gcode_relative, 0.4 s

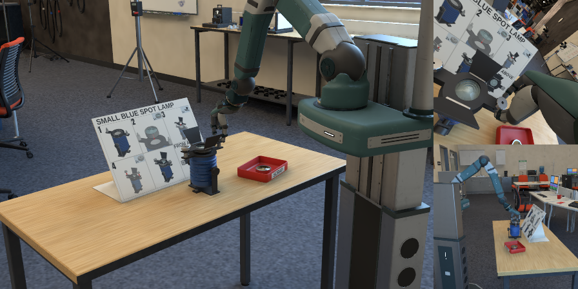R 214 -507 176, 5 0 -100, 20 -98 1, 18, tips 14 24 124, 15 69 126, 6 43 70. Base. Camera 846 1191 745, -33 -89 -31, -94 35 -2

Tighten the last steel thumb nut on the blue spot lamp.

G91 G1 X1.7 Y1.3 Z-0.4 A-6.3 B23.7 C30.1 S17.6
M100 (thumb) 0.9 -0.1 0.0
M100 (middle) 0.0 0.0 2.5
